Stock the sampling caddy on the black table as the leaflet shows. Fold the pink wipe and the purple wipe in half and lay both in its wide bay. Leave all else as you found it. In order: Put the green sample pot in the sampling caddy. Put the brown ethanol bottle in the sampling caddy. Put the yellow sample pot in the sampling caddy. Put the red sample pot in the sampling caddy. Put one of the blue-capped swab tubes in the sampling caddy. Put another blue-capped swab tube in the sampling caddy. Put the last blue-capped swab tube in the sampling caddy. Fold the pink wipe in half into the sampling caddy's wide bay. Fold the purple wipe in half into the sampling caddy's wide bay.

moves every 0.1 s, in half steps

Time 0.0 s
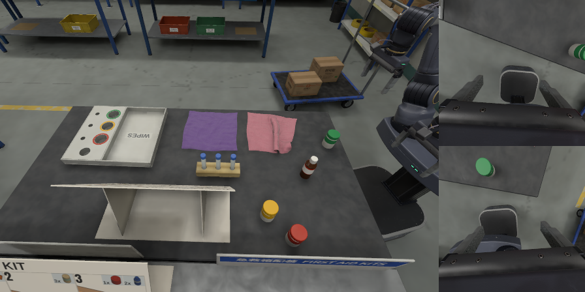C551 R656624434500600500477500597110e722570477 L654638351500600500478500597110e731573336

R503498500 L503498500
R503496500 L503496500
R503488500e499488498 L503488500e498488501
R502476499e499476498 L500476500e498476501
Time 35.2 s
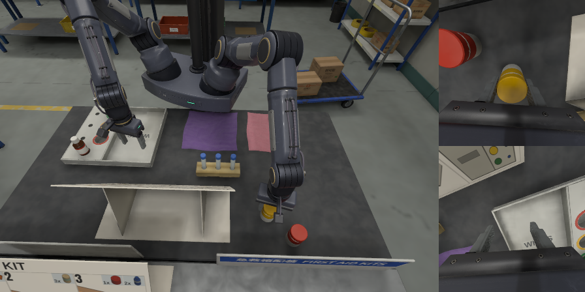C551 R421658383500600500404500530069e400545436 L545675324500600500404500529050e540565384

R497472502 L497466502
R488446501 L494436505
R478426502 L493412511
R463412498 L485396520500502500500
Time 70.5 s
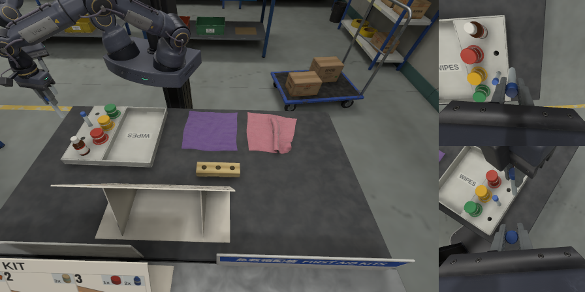C551 R323628446528587458416500445020e314532533 L337636419501600500402501520020e407555449

hold
hold
hold
hold
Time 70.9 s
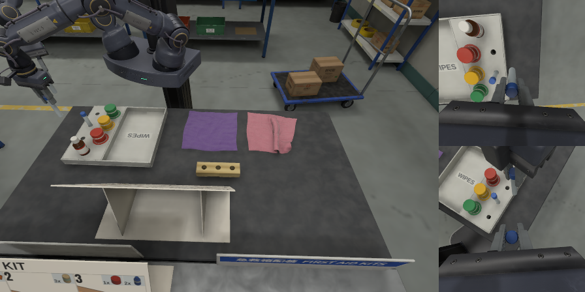C551 R323628446527587459416500446020e313532536 L336636419500600500402500521020e405555450

hold
hold
hold
hold
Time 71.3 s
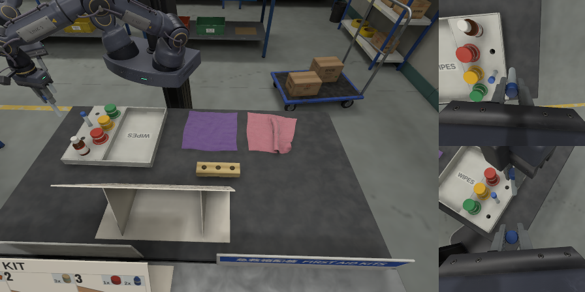C551 R322628447527587458416500446020e312532536 L336636420500600500402501521020e404555450

R511508504500496500500 L510504497500504500500
R521520507500490500500 L518510491500510500500
R537540509500480500500 L532520480500518500500
R553558512500472500500 L546530471500526500500
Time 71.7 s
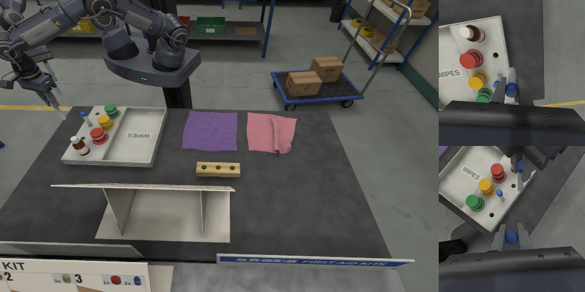C551 R327634448532587462422501437020e310534534 L340639417501600500405501530020e407555449

R564570516500466500500 L556540464500532500500
R566574516498464501500 L557546463500534500500
R558566515498468501500 L549548469500528500500
R551556516500472500500 L540550476500522500500
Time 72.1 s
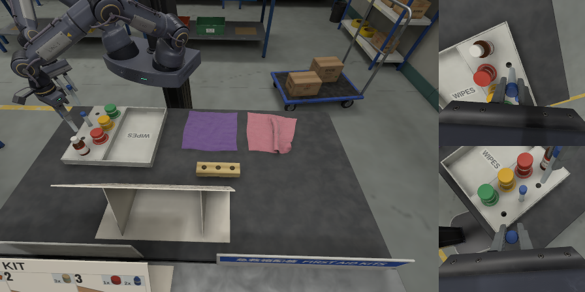C551 R339648451539587469438500421020e302543524 L350648410501600500413501549020e413557442

R534538511500482500500 L523538490500512500500
R523524507500488500500 L509526498
R511508504 L502512503
R504502502
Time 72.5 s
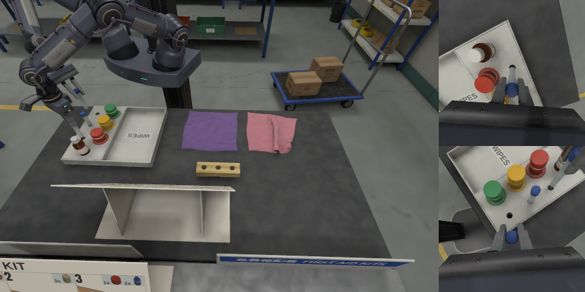C551 R344654452542587473446500416020e300547519 L352655408501600500416501554020e414559440

L503500500
hold
hold
hold
L501500502498502501500
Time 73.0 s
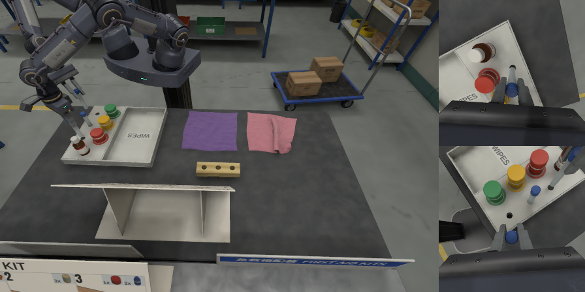C551 R344654452542587473446500416020e300547519 L352655408501600500415501553020e414559440

L500506503
L500520503
L501528502
L502520499
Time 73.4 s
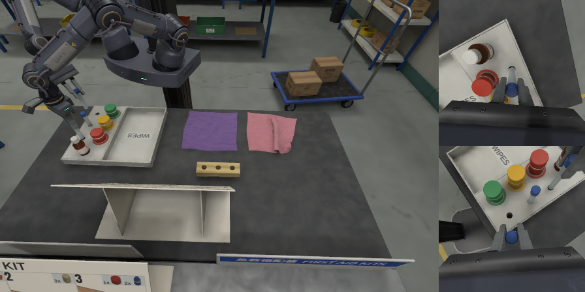C551 R344654452542587473446500416020e300547519 L352659408501600499416501554020e413561439

L503506500
hold
hold
L501514502501500502500
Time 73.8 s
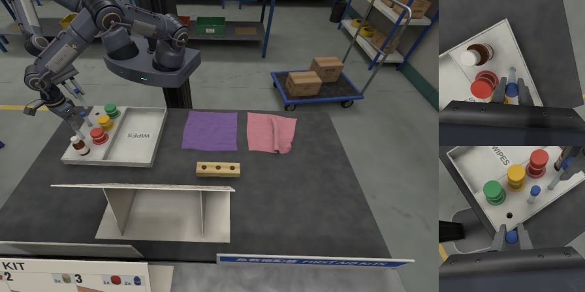C551 R344654452542587473446500416020e300547519 L352660408500600499416501554020e412561439

L501528502
L503530500
L503522500498500501519
L503512500
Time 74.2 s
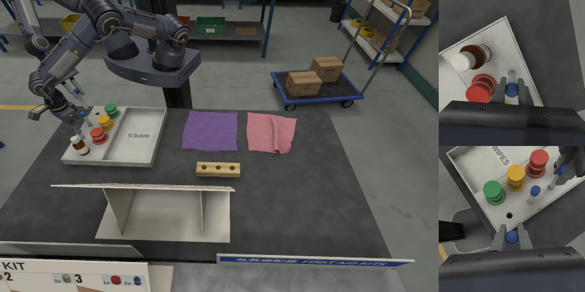C551 R344654452542587473446500416020e300547519 L352666408500600500416500554020e411564438

hold
hold
hold
L501498502
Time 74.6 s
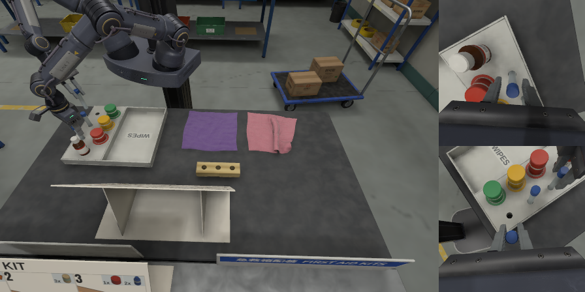C551 R344654452542587473446500416020e300547519 L352666408500600500416500554039e411565438

R506496501 L501496502
R513492497 L501488502
R525488490 L501480502
R545480483 L502462503
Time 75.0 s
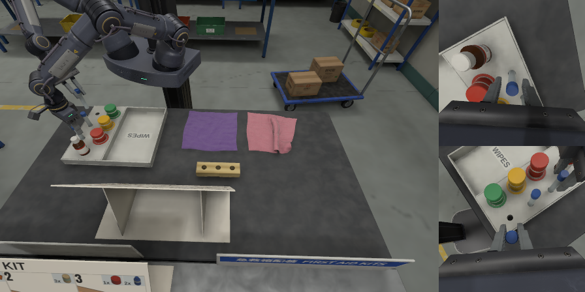C551 R346653451542587473446500416020e301546518 L352664408499600499416500554039e412564438

R558476477 L504450502
R554488481 L503446500
R540506486 L501452502
R522518493 L501464502
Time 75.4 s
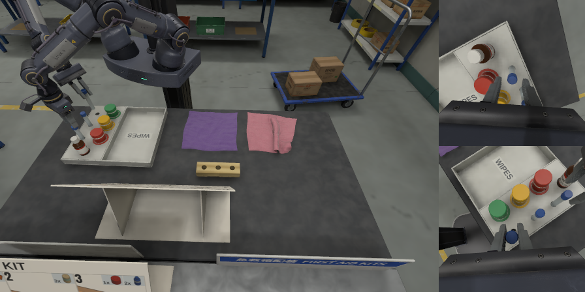C551 R357651446542587473446500416020e307544511 L352654408499600499416500554039e414558440

R509520498 L501478502
R503512500 L501488502
hold
hold
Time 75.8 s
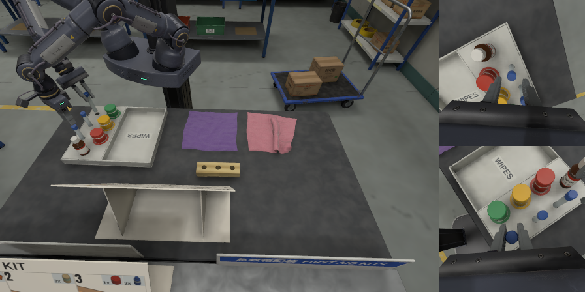C551 R358654446542587473446500416020e306545508 L352651408499600500416500554039e415557441

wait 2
L503498500
R502502503
R501506504
R501516504
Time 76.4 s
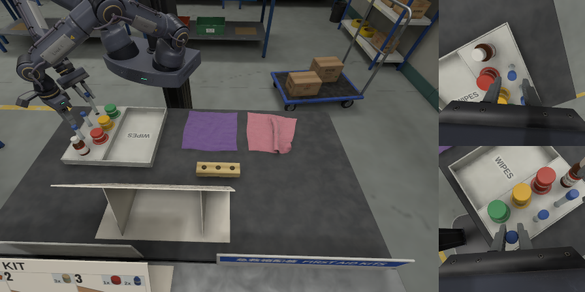C551 R357655446542587473446500416020e306546508 L352651408499600500416500554039e415557441

R500528503
R501526502498498501500
R503512500
hold
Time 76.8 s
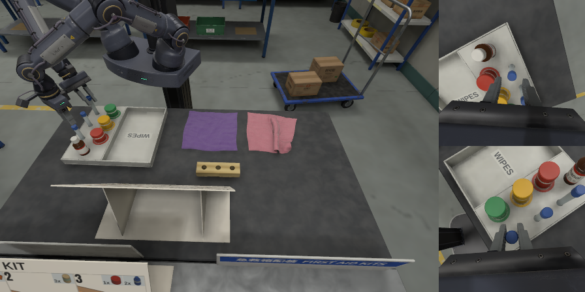C551 R357659446542587473447500415020e305549505 L352651408499600500416500554039e415557441

hold
R501498502
R501506502
R501522502
R501530502
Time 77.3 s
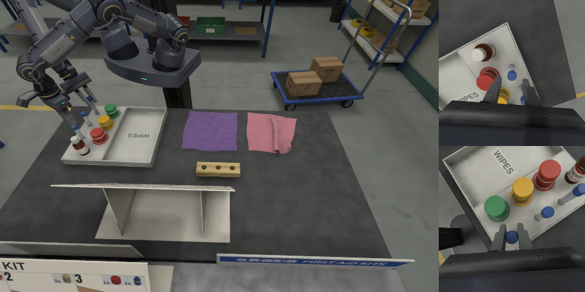C551 R357661446542587473447500415020e305550504 L352651408499600500416500554039e415557441

R501526502
R501518502500502500519
hold
hold
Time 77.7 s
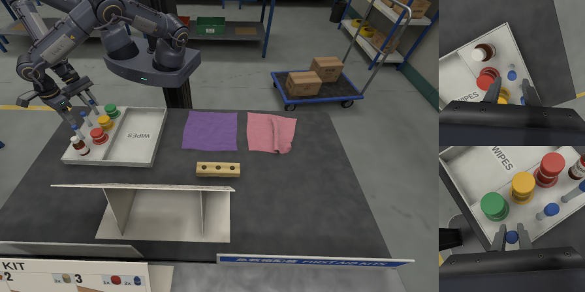C551 R357665446542587473446500416020e304552501 L352651408499600500416500554039e415557441

hold
hold
hold
L507500502500502500500
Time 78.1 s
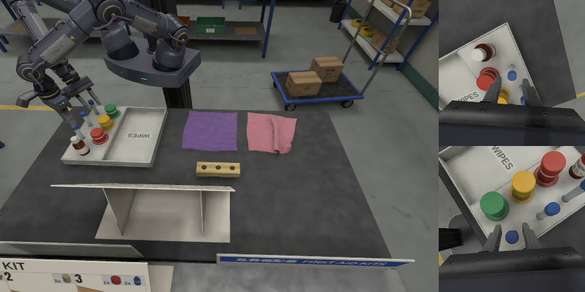C551 R357666446542587473446500416039e304553501 L352651408499600500416500554039e415557441

L514502499500506500500
L529504495500514500500
L548506493500524500500
L559510491500532500500e548494480
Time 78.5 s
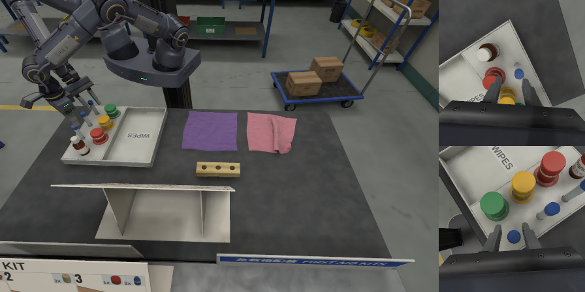C551 R357666446542587473446500416039e304553501 L358652407500600500422500562039e419555440

L565510489500536500500
L567512488500538500500
L568512490500538500500
R501492502 L568512490500536500500
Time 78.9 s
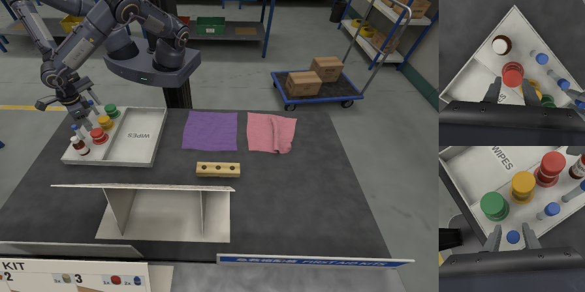C551 R357665446542587473446500416039e304553501 L372655404500600500442500581039e430554436

R501480502 L568512490500538500500
R501460502 L568512490500538500500
R503438500 L570512488500538500500
R511434494502500503500 L568512490500536500500
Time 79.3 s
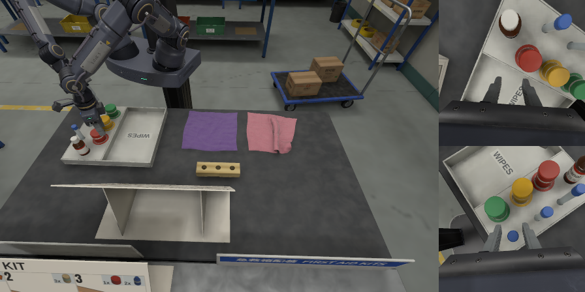C551 R358658446542587473446500416039e305548506 L386658401499600500467500594039e441553434

R523446484505498506500 L570512488499538498500
R542470469507498512500 L570512488499538498500
R559496456511500517500 L567512488500536500500
R574512445515500522500 L568512490500538500500
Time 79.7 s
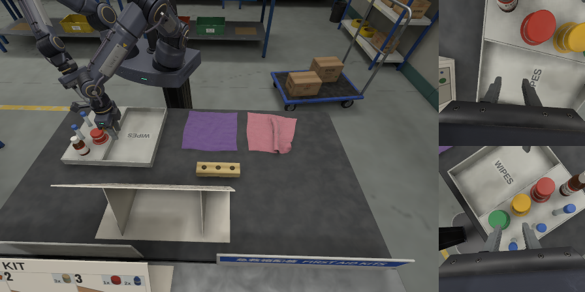C551 R365651440535591478447500415039e318541500 L400661398500600500494500600039e452553433

R578526441514500524500 L570512488500538500500
R575532443513500523500 L568512490500538500500
R575536446513500523500 L568512490500538500500
R572538446513500523500 L567512491500538500500
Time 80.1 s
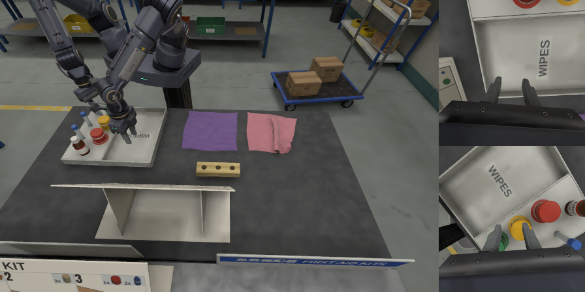C551 R382657427519598489447501415039e342545481 L415664396500600500523500597039e462554433

R570538447512500521500 L565510489499536498500
R567536450510500520500 L564510490499536498500
R558528457509500518500 L555510492500532500500e541514501
R545522467507500515500 L543508494500524500500e536514500
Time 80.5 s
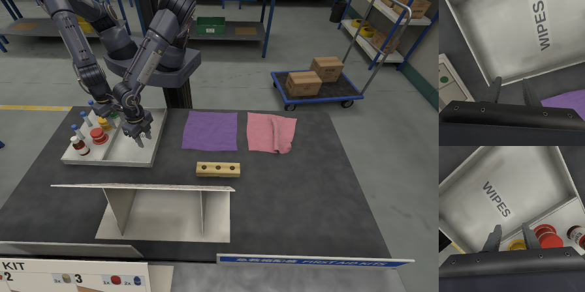C551 R396665416504600498447500415039e362556470 L429666393500600500547500588039e472556433

R527514479505500509500 L526504497500516500500
R513506490 L513500500
L504498502499504498500
R501498502
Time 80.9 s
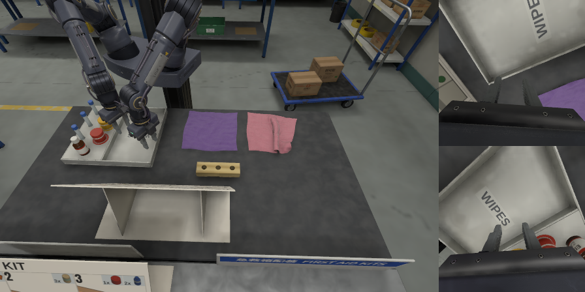C551 R400667413500600500447500415039e368561467 L433667392500600500553500584039e475557434

L498498504500500500500
hold
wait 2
R495498504 L497498502
L495498504
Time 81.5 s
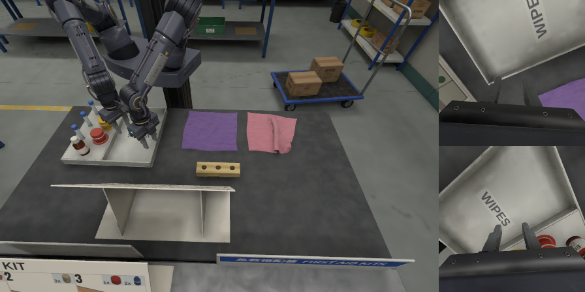C551 R400667413500600500447500415039e367561467 L432667392500600500553500584039e475557434

hold
hold
hold
B500501501
B498507503
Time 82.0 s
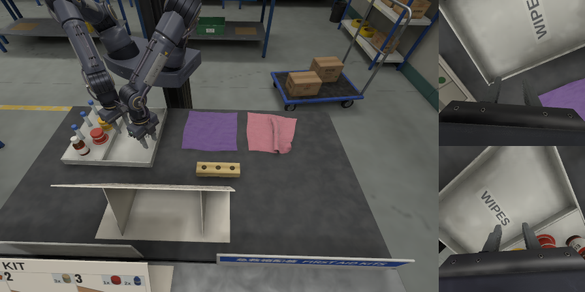C551 R400667413500600500447500415039e367561467 L432667392500600500553500585039e475557434

B494516508
B490525513
B487534518
R501498502 B484542523
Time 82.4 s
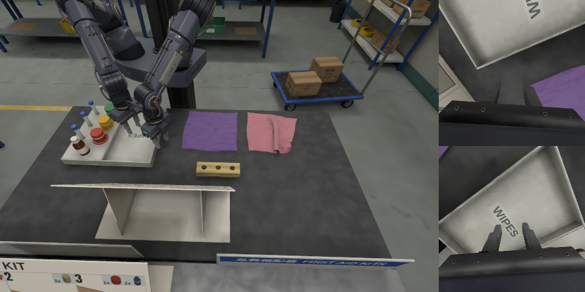C551 R414667412500600500450500414039e380561465 L447667393500600500550500586039e489556436

B482549527
B480554529
B478559531
B475563534
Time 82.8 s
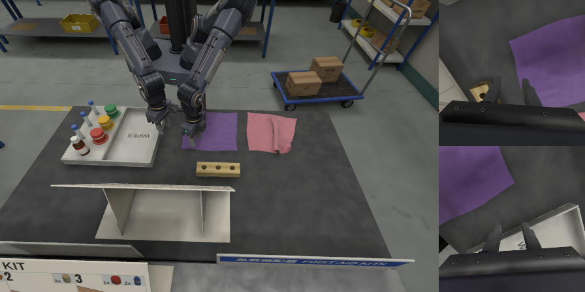C551 R449667412500600500457500410039e411561462 L484667396500600500543500590039e522557442

B475564535
B475565535
B475564535
B476561534
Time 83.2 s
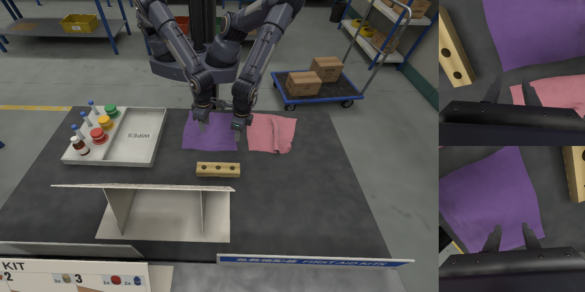C551 R492667416500600500467500406039e448561462 L528667404500600500533500594039e560557454

B477559533
B480554529
B482548526
B485541522
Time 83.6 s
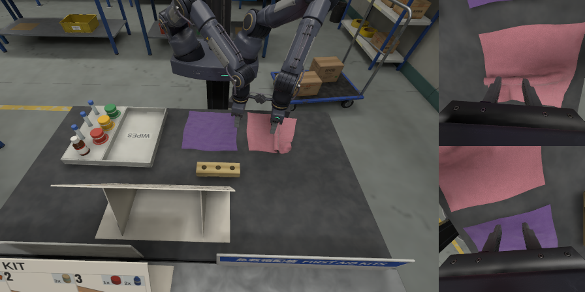C551 R527667423500600500476500403039e480561465 L565667414500600500524500597039e592557467

B488532517
L496498501 B491524513
B494515508
hold
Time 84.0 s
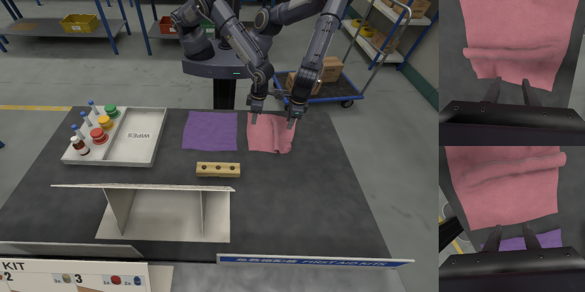C551 R542667428500600500479500402039e494561467 L580667420500600500521500598039e606557473

hold
R497500502 L498500501 B500500500
R500512503 L502512503
R502528503 L505528503
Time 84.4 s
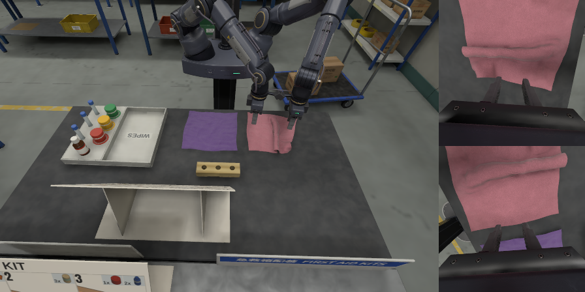C551 R543668428500600500480500402039e494562467 L581668420500600500521500598039e607557473

R498550501500498500500 L507550502500498500500
R494564502 L506564501
R494562502 L504562502
R496548501 L504546502
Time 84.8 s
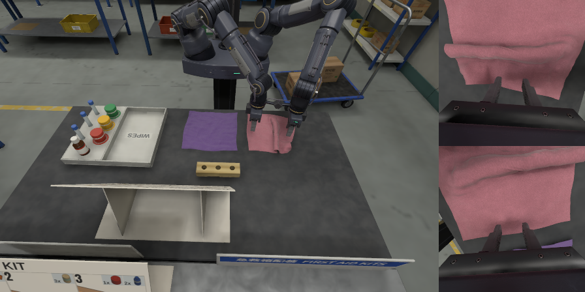C551 R543681428500600500481500402039e497569464 L583681420500600500520500598039e607565468

R498532501 L501530502
R498522501 L500522503
R498510501 L498510501
R497504502500500500490 L497504502500500500490
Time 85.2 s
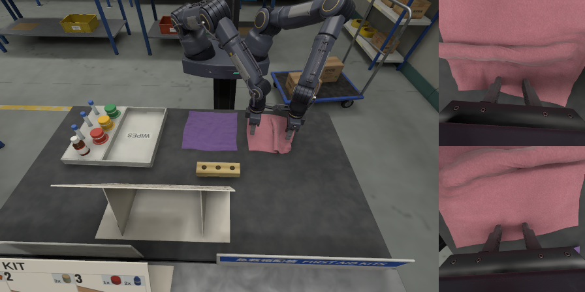C551 R543685428500600500480500402039e498573463 L583685420500600500520500598039e607568467

R498504501500500500490 L497504502500500500490
R498504501500500500490 L494504502500500500490
R501504502
R502504503500500500490 L492504503500500500490
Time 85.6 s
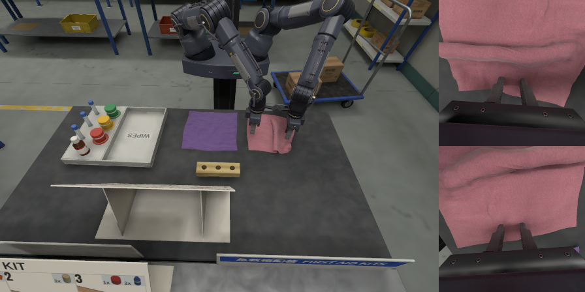C551 R543685428500600500480500402030e498573464 L583685420500600500520500598030e607568466

L492504503500500500490
R504504502500500500490 L491504505501500502490
R506504501 L492504503501500502490
R504504502500500500490 L491504505501500502490
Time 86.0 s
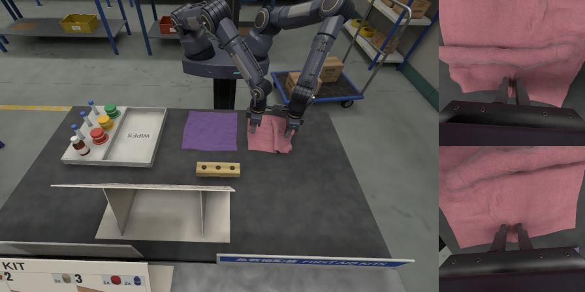C551 R544685428499600500480500402020e499573464 L582685420500600500519500598011e606568466

R504504502500498497490 L492504506500500500495
R504504502500500497493 L492504506501500502495
R504504502499500498495 L492504506501500502500
R505504503
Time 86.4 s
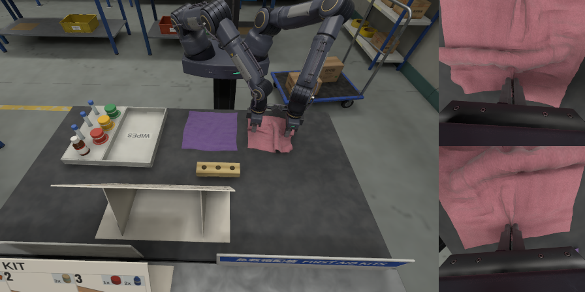C551 R544685427500600500481500402002e499574464 L582685420500600499519501598002e606567466

L492504506
hold
hold
R502502503 L494502505
R494494505 L501494504
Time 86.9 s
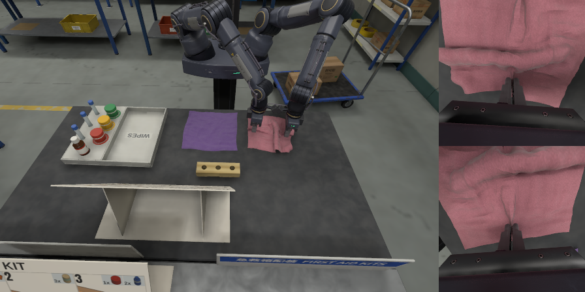C551 R545685427499600500481499402002e499574464 L582685420500600499519501598002e606567466

R487482506 L507482502
R488464504 L508464501
R492456503 L501454502
R497462502 L500460503
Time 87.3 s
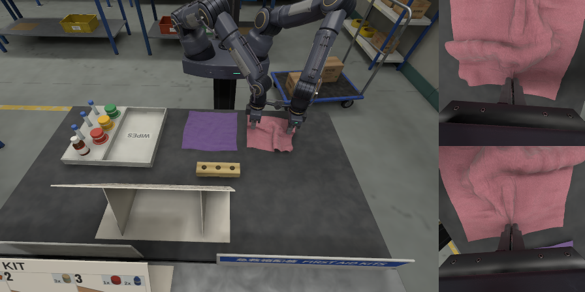C551 R543679428500600499481499402002e497568465 L583679420500600500519500598002e607564469

R498474501 L500474503
R500486503 L498486501
hold
hold
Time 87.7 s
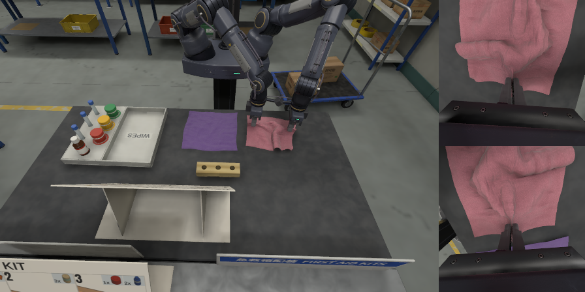C551 R543676428500600500481500402002e496566466 L583676420500600500519500598002e607561471

hold
hold
R496484501 L501484502
R492466503 L504466502
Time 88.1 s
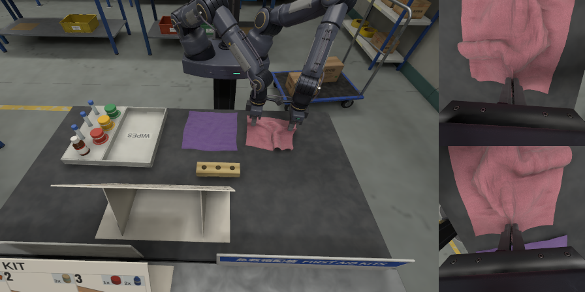C551 R543674428500600499481500402002e496565466 L583674420500600500519500598002e607561471

R488440504 L508440501
R485418507 L512418499
R488404504 L510404500
R489406506501502502500 L504406499500502500500
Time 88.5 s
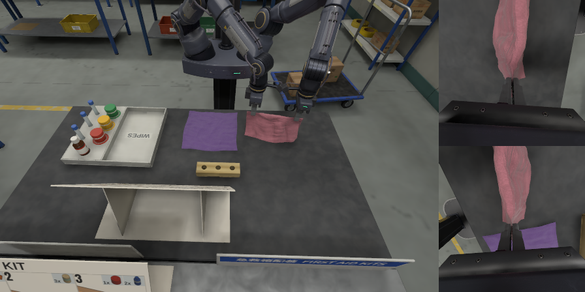C551 R540657429500600499481499402002e490555470 L586657420500600500519500598002e607552478

R492424509501510502500 L497422492500510500500
R493442513500518500500 L488440484500518500500
R492460519500528500500 L480460478500526500500e499506493
R491470525500534500500 L475468471500534500500
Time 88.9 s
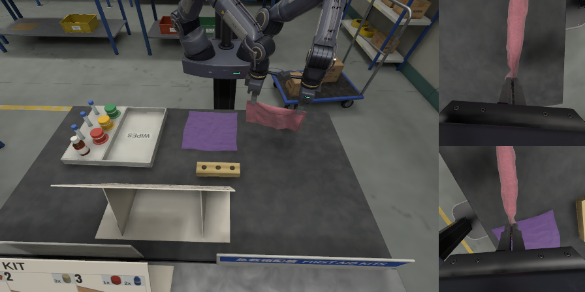C551 R539645432500600500465500406002e487547475 L583645416499600500534500594002e607549481

R494478528500538500500 L471480469500538500500
R495484527500538500500 L466486470499538498500
R497490525500538500500 L465490472499538498500
R500494523500538500500 L465492472500538500500
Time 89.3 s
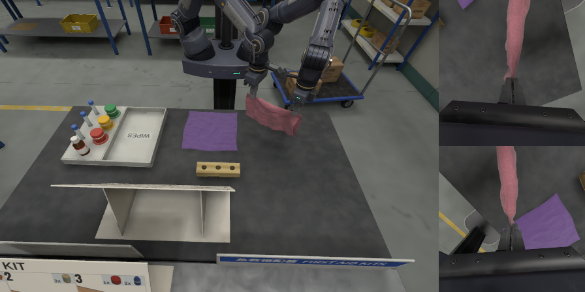C551 R539642437500600500441500419002e488542480 L576642409500600500559500581002e605552476

R502498522500538500500 L463496473500538500500
R503498520500538500500 L460498475500540500500
R502498519500538500500 L459498477499538498500
R505498519500538500500 L457498478497538500500
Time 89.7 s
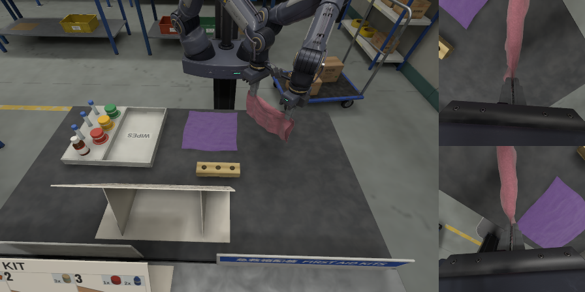C551 R540642441500600500420500439002e490540484 L568642403500600500580500561002e601556470

R507498515500538500500 L455498479498538501500
R508498514500538500500 L456498483500538500500
R509498511500534500500 L458498485500534500500
R507498509500528500500 L464498490499528498500
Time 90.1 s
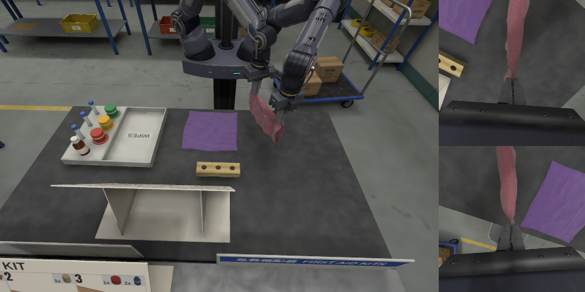C551 R542642443500600500407500462002e494540487 L560642399500600500593500538002e597560465

R505500506499520498500 L474498493500520500500
R502500506499512498500 L483498498500512500500
R500498503500506500500 L493498501
hold
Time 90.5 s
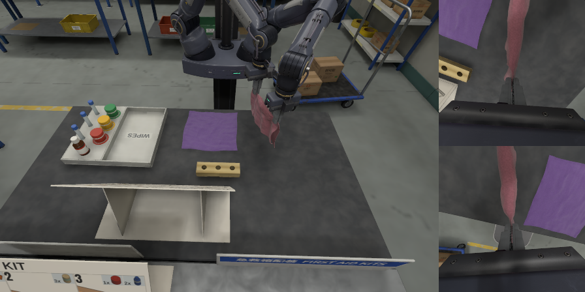C551 R543642443500600500405500470002e495539488 L557642399500600500595500530002e595561463

hold
L497498502
L497498502500502500500
hold
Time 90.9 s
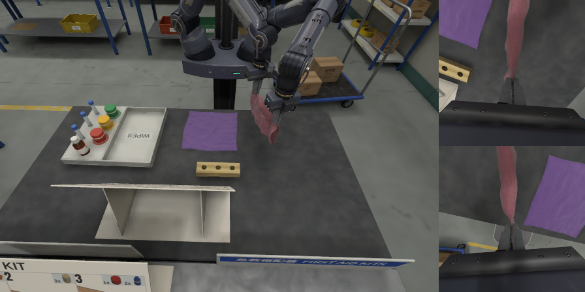C551 R543642443500600500405500470002e495539488 L557642399500600500596500530002e595561463

B501495496
B503484487
B505471475
B507458464
